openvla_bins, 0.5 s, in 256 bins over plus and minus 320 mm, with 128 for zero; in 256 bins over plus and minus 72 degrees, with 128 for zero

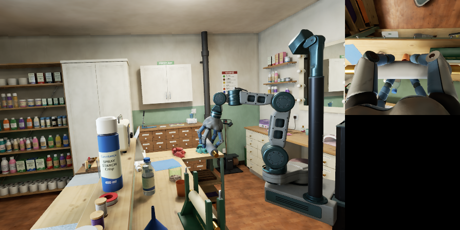R 197 162 1096, -21 96 21, -60 4 -80, 61, tips 0 -39 157, 40 0 157, 0 40 157, -41 0 157. Base. Camera 564, -6 -99 -10

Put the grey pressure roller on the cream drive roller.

115 136 83 123 124 131 73 128 128 128 128 128 128 128 128 128 128 128 128 128 128 128
